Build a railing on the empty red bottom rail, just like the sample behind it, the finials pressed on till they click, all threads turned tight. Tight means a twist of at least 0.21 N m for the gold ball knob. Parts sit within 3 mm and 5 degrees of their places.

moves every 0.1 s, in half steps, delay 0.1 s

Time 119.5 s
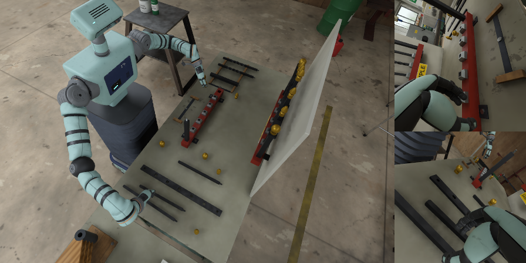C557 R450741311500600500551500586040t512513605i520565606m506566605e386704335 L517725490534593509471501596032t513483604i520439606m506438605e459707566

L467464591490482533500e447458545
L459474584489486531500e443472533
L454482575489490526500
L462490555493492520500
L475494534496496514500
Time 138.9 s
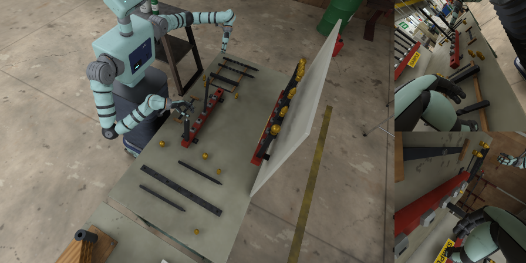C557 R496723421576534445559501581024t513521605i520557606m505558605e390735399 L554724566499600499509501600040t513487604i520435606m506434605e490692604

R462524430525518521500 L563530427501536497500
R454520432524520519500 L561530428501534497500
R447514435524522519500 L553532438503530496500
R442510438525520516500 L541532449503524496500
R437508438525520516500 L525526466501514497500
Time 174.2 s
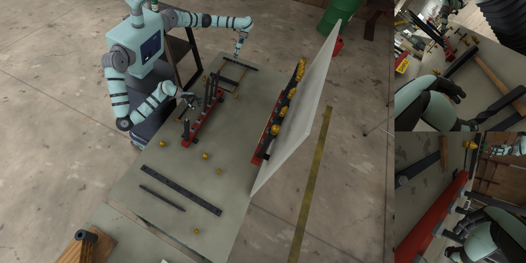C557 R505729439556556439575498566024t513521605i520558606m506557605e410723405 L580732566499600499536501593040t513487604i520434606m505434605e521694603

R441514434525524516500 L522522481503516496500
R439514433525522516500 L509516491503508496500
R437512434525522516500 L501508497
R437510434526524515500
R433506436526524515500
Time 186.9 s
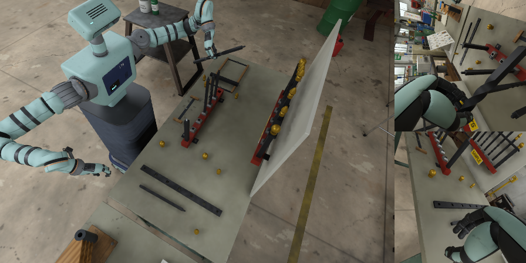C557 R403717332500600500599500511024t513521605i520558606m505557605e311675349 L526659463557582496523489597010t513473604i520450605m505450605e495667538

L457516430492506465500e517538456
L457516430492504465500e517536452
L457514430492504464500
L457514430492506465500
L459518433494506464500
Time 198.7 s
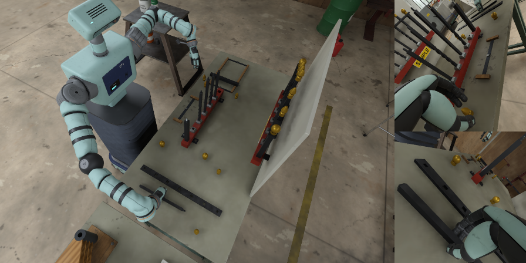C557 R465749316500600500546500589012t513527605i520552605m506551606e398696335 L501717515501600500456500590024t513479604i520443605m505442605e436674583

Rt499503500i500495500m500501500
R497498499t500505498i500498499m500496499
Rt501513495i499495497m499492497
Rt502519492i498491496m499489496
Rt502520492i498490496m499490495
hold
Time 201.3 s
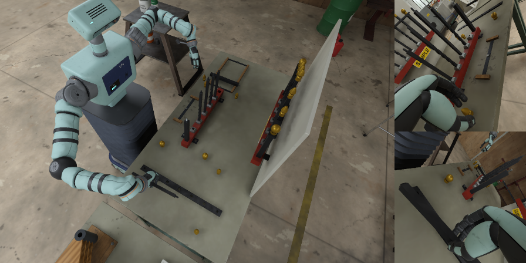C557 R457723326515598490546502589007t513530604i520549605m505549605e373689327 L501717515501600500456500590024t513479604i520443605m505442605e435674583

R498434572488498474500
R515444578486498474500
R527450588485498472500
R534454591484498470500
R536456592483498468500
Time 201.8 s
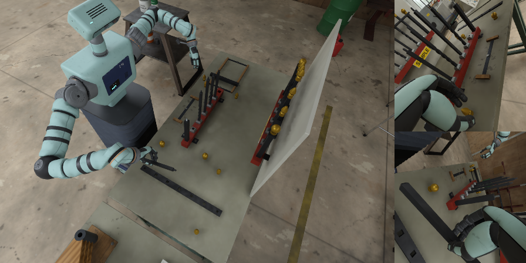C557 R458707346538590477546504589007t514530604i520549605m505549605e365686327 L501717515501600500456500590024t513479604i520443605m505442605e436674583

R536458592485498467500
R537458594485496467500
R539458593483496468500
R538458591483498468500
R536458592483498468500e591522525
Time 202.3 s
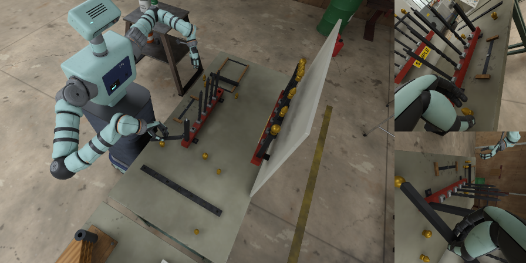C557 R470696371562570464545506589007t514530604i520549605m505549605e379690328 L501717515501600500456500590024t513479604i520443605m505442605e436674583

R536458592483498468500e599524535
R538458591483498468500e600520546
R538456591483498468500e599516553
R536458592483498468500
R536466587483498468500
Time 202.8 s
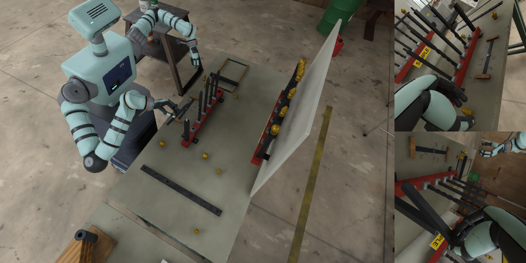C557 R482684395578543455546507588007t514530604i520550605m505549605e405695338 L501717516501600500456500590024t513479604i520443605m505442605e436674583

R538476577483498468500
R537502555483498473500
R535532531485498476500 L496496497
R532562505489498479500
R530582488489498481500
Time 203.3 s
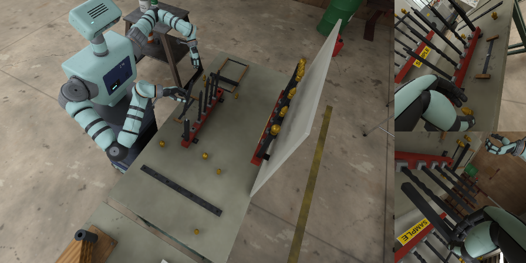C557 R494683413586515452548509588007t514530604i520550605m505549605e419701352 L501717516501600500456500590024t513479604i520443605m505442605e436674583

R525584484491498484500
R518574488492498490500
R510552492494498494500
R503530496
R499512498
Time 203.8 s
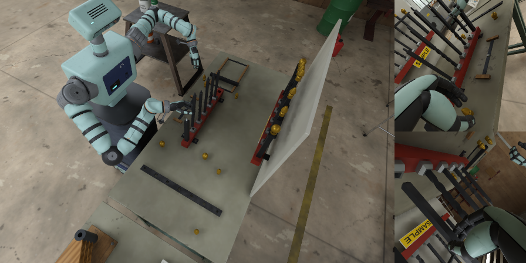C557 R500702410588501452548509587007t514530604i520550605m505549605e410712352 L501717515501600500456500590024t513479604i520443605m505442605e436674583

hold
hold
hold
hold
hold
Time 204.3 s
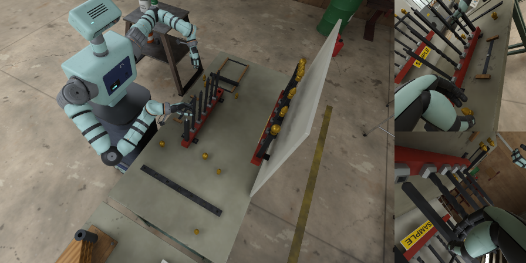C557 R501704410588500452547509588007t514530604i520550605m505549605e410713352 L501717515501600500456500590024t513479604i520443605m505442605e436674583

R496494497
hold
hold
hold
R496502497504500498500
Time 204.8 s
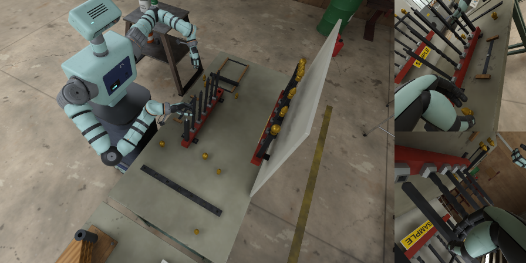C557 R501704409588500452547509588007t514530604i520550605m505549605e410712352 L501717515501600500456500590024t513479604i520443605m505442605e436674583

R496510497504498495500
R496512497504498495500
R498512496
R497514499
R496520500e494504501
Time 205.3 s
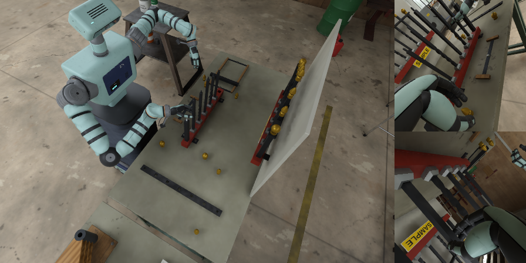C557 R501708409588500453547506588007t514530604i520550605m505549605e407715352 L501717515501600500456500590024t513479604i520443605m505442605e436674583

R497528499
R497532499
R497530499
R497528499
R496520500
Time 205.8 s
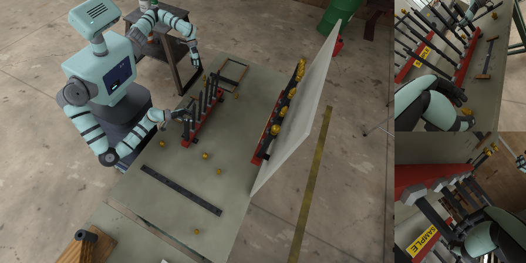C557 R501716409588500453547506588007t514530604i520550605m505549605e404718353 L501717515501600500456501590024t513479604i520443605m505442605e436674583

R496512500
hold
hold
Rt501514495i499492498m500493497
Rt500505498i500497499m500498499
Rt500499500i500501500m500501500
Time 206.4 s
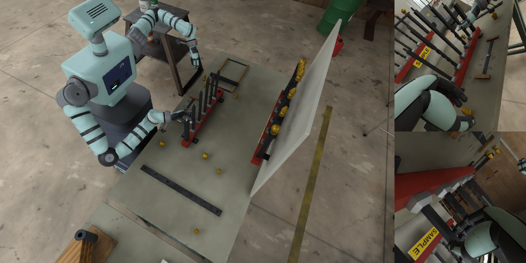C557 R501719409588500453547506588007t514530604i520550605m505549605e403720354 L501717515501600500456501590024t513479604i520443605m505442605e436674583

Rt500499500
R497498499t500499500i499502500m500502500
Rt500498500i500502500m500502500
Rt500494500i500506500m500506500
Rt499494500i500506500m500506500
Rt499495500i500504500
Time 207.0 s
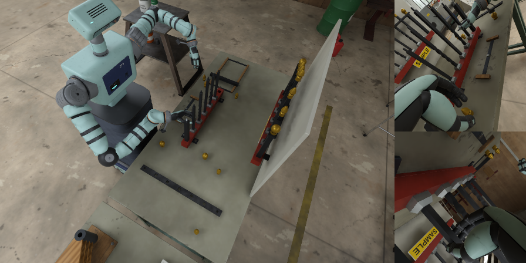C557 R501719409588500453547506588018t514525604i520555605m505554605e403720354 L501717515501600500456501590024t513479604i520443605m505442605e436674583

Ri500501500
hold
hold
hold
R485496506 L503502501500494500500t500507500i500493500m500494500
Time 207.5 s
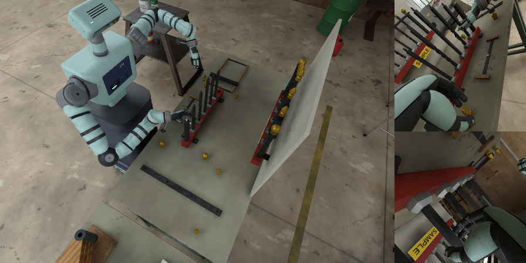C557 R501719409588500453547506588024t513521604i520557605m505558605e403720354 L501717515501600500456501590024t513479604i520443605m505442605e436674583

R470494512 L509508504500488500500t500508500i500492500m500492500
R457486517504500503500 L518516508500480500500
R449476519508500507500 L527526512500472500500
R453458514516500512500 L534532516500466500500
R462442505521498518500e511482487 L538534516500462500500
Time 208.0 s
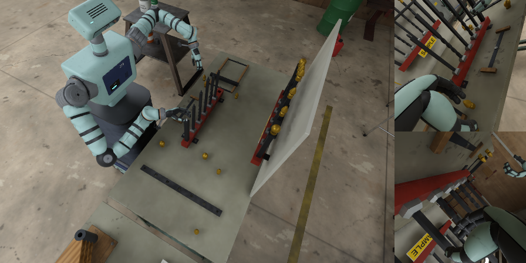C557 R492717413588504453546504589024t513521604i520557605m505558605e400722355 L506721517500600500443500582039t513486604i520435605m505434605e437674582

R470430496526498522500e523472483 L537530514499462498500
R475424491529500523500e528468489 L535524510501462497500
R476422490529500523500 L531514503502460499500
R476422490527500524500 L530504500500460500500
R476424490528500526500 L527502499499462498500
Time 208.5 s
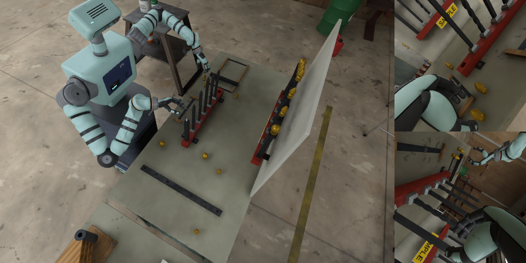C557 R484700412585532459546492589024t513521604i520557605m505558605e405715351 L516730521499600500418500557039t513487604i520435605m505434605e443672581

R477424492530500525500 L527500499501462497500
R478422489529500523500 L528498496502462499500
R478424489529500523500 L528498496500462500500
R478424489530498525500 L526498497499462498500
R476426486530500525500 L525500496499462498500
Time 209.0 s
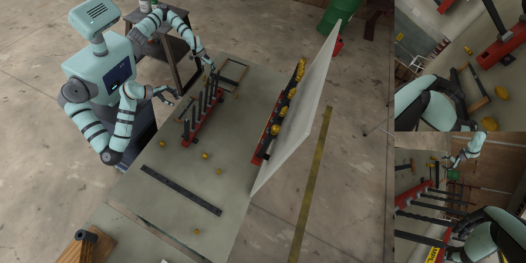C557 R478681411575561472548480585024t513521604i520557605m505558605e414700347 L525731520499600500403499523039t513487604i520435605m505434605e452668577

R465438478526502522500 L527500495500462500500
R456452465523502522500 L526498497502462499500e549470469
R444470448519504522500 L525496500502460499500
R432488437516506521500 L527496499499460498500
R425498429513508520500e405494451 L526498497499462498500
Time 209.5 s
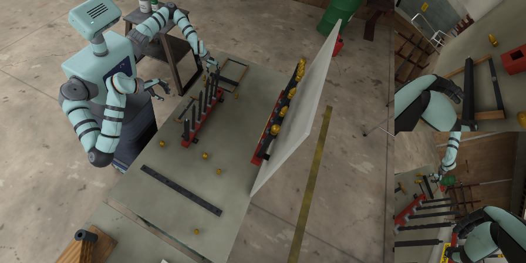C557 R467667403559580487555472579024t513521604i520557605m505558605e409684337 L533732520500600500401500486039t513487604i520435605m505434605e464662570

R420502425511508519500e397502461 L525500496500464500500
R421504422511508519500e389504467 L526500497500462500500
R421506422511508521500e385504476 L527500495500462500500
R421506422510508522500e386504487 L527500495502462499500
R422506424509508520500e392506498 L528500496502462499500
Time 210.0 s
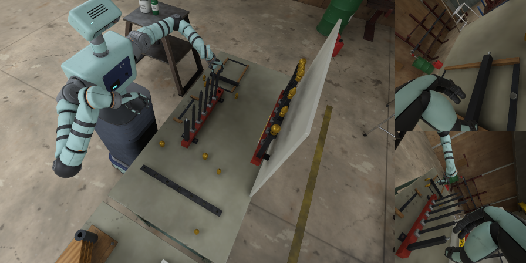C557 R446668383543590494565474572024t513521604i520557605m505558605e379684327 L541732519500600499413499452039t513487604i520435605m505434605e472678565

R422506424510508522500e397508504 L527500499500462500500
R422506424510508522500e407508510 L527500499500462500500
R421506422510508522500e415508515 L529500498502462499500
R424508423510510522500e421504518 L526504497502464499500
R428512426509510520500e429504520 L521508497501470497500
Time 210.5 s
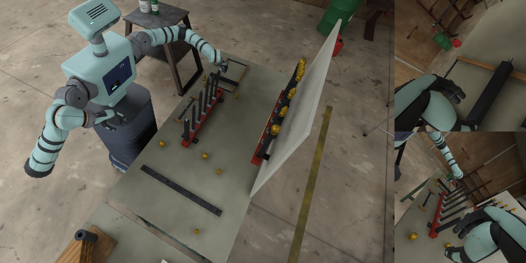C557 R424671363526597501574479564024t513521604i520557605m505558605e353687328 L549733518500600499436499423039t513487604i520435605m505434605e482686554

R432520430506512519500e435508522 L518514499499476498500
R443540438505518518500e445522525 L510514501500484500500
R458562448501524515500e459540529 L503512501502492499500
R471582455499530514500e465558535 L500508500
R478596460498534513500e473568542
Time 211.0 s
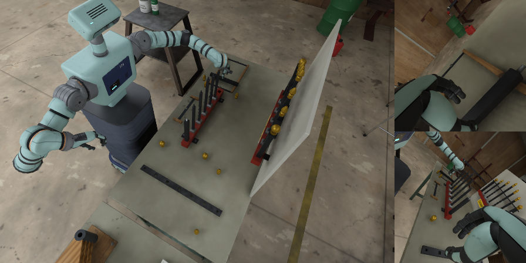C557 R407680345512599506585487551024t513521604i520557605m505558605e337694335 L554737518500600500452500412039t513487604i520435605m505434605e486690547

R480600463497534511500e478574548
R481598465496534509500e488576552
R485592467496532509500e496570550
R486580471496530509500e500558546
R489558479497522506500e504542537
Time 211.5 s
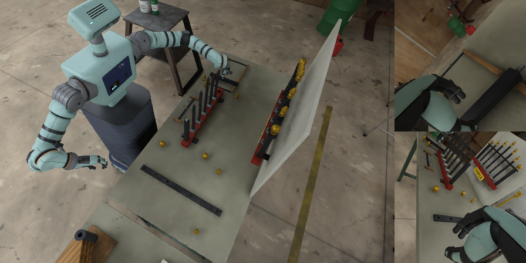C557 R402707334504600502597496523024t513521604i520557605m505558605e332714349 L554738518500600500452500412039t513487604i520435605m505434605e486691547

R492536489497514504500e504528525
R494516494
hold
R500498500
hold
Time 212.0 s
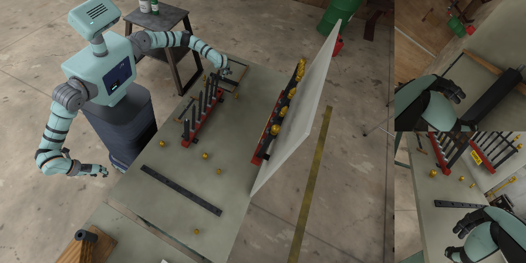C557 R400716331501600500599499511024t513521604i520557605m505558605e332721355 L554738518500600500452500412039t513487604i520435605m505434605e486691547

R498498501 L498498501t500498500i500502500m500502500
L499508503t500496500m500501500
L499520503t500499500m500501500
L499528503t500496500i500501500m500502500
L499530503t500501500m500501500
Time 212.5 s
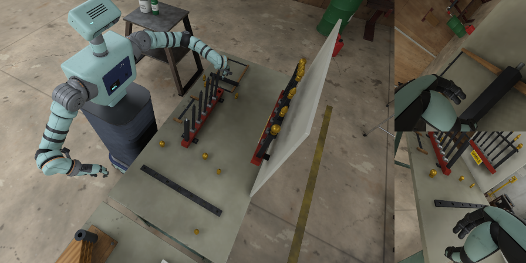C557 R400716331501600500599499511024t513521604i520557605m505558605e332721355 L554740518500600500453500412036t513484604i520437605m505435605e486692546

L500522500498500501500
L500510500i500499500
hold
hold
hold
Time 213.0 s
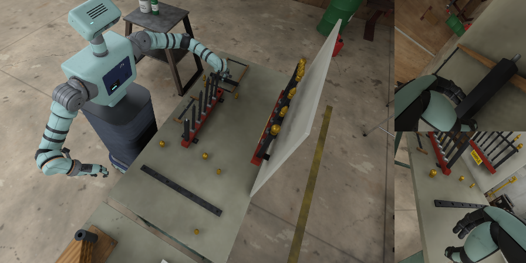C557 R400716331501600500599499511024t513521604i520557605m505558605e332721355 L554745518500600499453499412036t513485604i520436605m505436605e486694546

Lt500496500i500504500m500504500
hold
Lt500496500i500504500m500504500
Lt500497500i500504500m500504500
Lt500497500i500504500m500504500
Lt500497500i500504500m500504500
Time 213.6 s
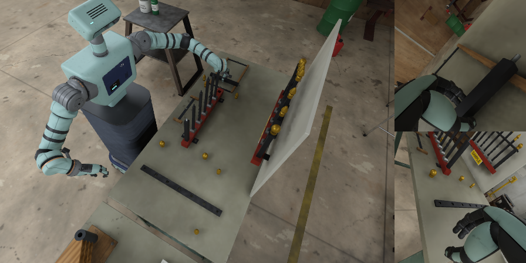C557 R400716331501600500599499511024t513521604i520557605m505558605e332721355 L554745518500600499453499412027t513481604i520441605m505441605e486694546

Lt500497500i500504500m500504500
Lt500497500i500504500m500504500
Lt500497500i500504500m500504500
Lt500497500i500504500m501500500
Li500501500m500501500
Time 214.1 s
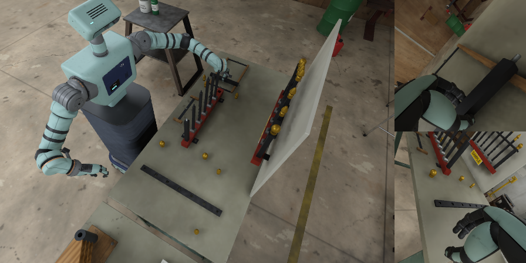C557 R400716331501600500599499511024t513521604i520557605m505558605e332721355 L554745518500600499453499412018t513477604i520447605m505447605e486694546

Lt501489497i499505498m500505498
Lt502481494i499509497m499510496
Lt502479492i498510496m499510495
Lt502479492i498511496m500511495
hold
hold
hold
Lt503480493
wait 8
L498488501
L497478499
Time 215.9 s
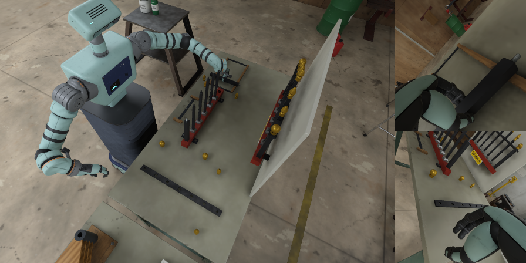C557 R400716331501600500599499511024t513521604i520557605m505558605e332721355 L554745518500600499453499412015t514475604i519448605m506448605e486694546

L497456499497502499500
L495436498494506497500
R496498500500500500500 L490418494485512494500
R496498500 L488408491477516492500
L488408491475518491500
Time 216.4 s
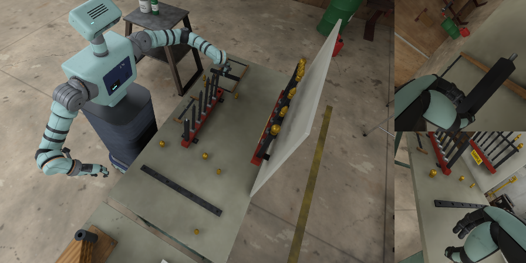C557 R401716331500600500599500511024t513521604i520557605m505558605e332721355 L553732517502600491447494416015t514475604i519448605m506448605e484688550

L488408491472522490500
L487408489470524491500
L487408489470522491500e472466531
L489408488469522489500e473476526
L489410488471522489500e474478523
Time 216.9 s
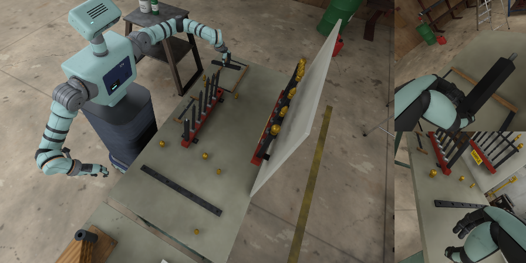C557 R401716331500600500599500511024t513521604i520557605m505558605e332721355 L551708513507593464430479432015t514475604i519448605m506448605e477676561

L487410489472522490500e478482519
L489412488470524491500e484494513
L489422488469524489500
L491436487471522489500
L492464486472522490500
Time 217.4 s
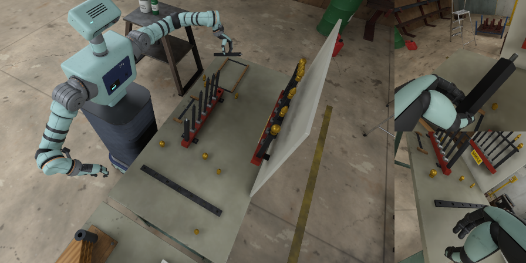C557 R401716331500600500599500511024t513521604i520557605m505558605e332721355 L548686508504579438415471457015t514475604i519448605m506448605e471674566

L491490484472522490500
L493510483469522489500
L494522481469522489500
L494528481472522490500
L494528481472522490500
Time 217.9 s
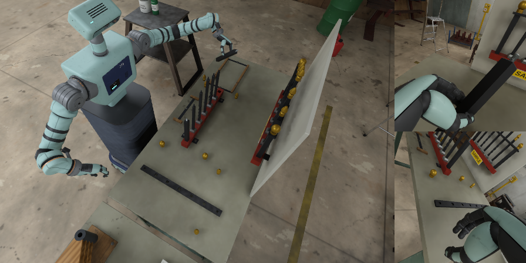C557 R401716331500600500599500511024t513521604i520557605m505558605e332721355 L547688503496559419406471484014t513475604i519448605m506448605e469691564

L493526479472522490500e496578463
L493526479472522490500e498574458
L495526478471522489500e498562458
L496528480469522489500e498554455
L496526480470522491500
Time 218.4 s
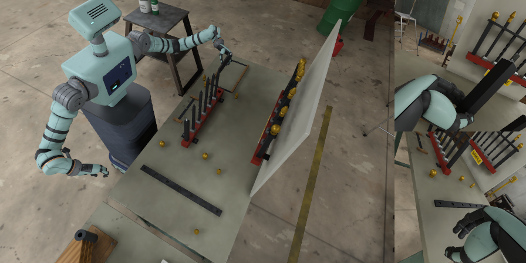C557 R401716331500600500599500511024t513521604i520557605m505558605e332721355 L546696496482536409403480512014t513475604i519448605m506448605e468711554

L495526478472522490500
L495528478472522490500
L495526478472524490500
L495526478472522490500
L495528478474520489500
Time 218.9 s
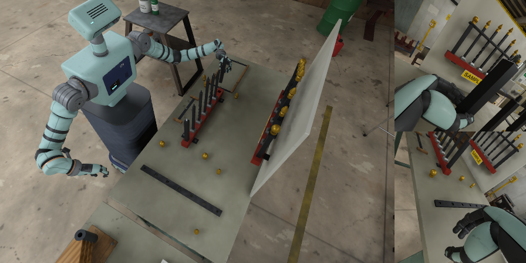C557 R401716331500600500599500511024t513521604i520557605m505558605e332721355 L545704490463513408407496536014t513475604i519448605m506448605e469722541

L497528481477518492500
L497528486483514493500
L495522491491508496500
L496514497
L496504500
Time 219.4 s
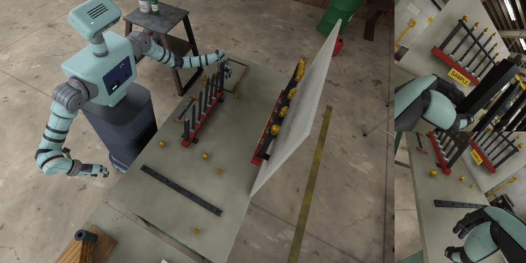C557 R401716331500600500599500511024t513521604i520557605m505558605e332721355 L544712487452500412412508547014t512475604i519448605m506448605e472725532

L496496500500500500500
hold
hold
hold
hold
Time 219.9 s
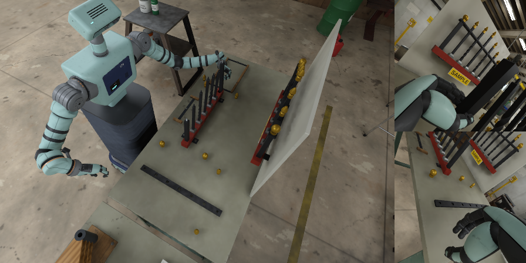C557 R401716331500600500599500511024t513521604i520557605m505558605e332721355 L544713486452500412412508547014t512475604i519448605m506448605e472725531

hold
hold
hold
L498494501503502505500
L497496499506502511500
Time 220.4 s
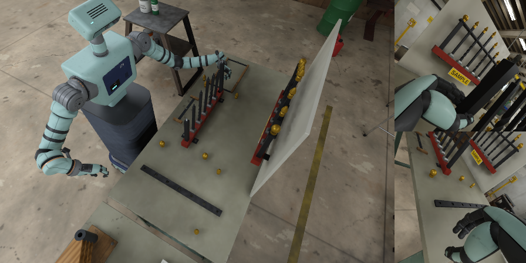C557 R401716331500600500599500511024t513521604i520557605m505558605e332721355 L544713487452500412412508548014t512475604i519448605m506448605e472725532

L497496499507500512500
L497496499506500511500
L498496501504502507500
hold
hold
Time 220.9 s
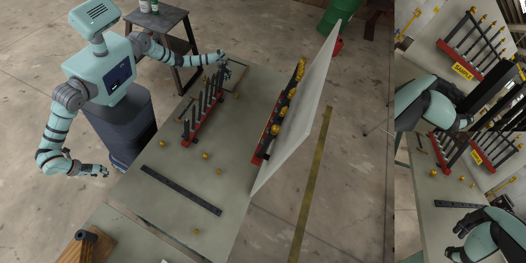C557 R400716331500600500599500511024t513521604i520557605m505558605e332721355 L544714486451500413413497549014t512475604i519448605m506448605e473724534

hold
L496498500
L495504498502498499500
L496510497
L497516499
L498524501
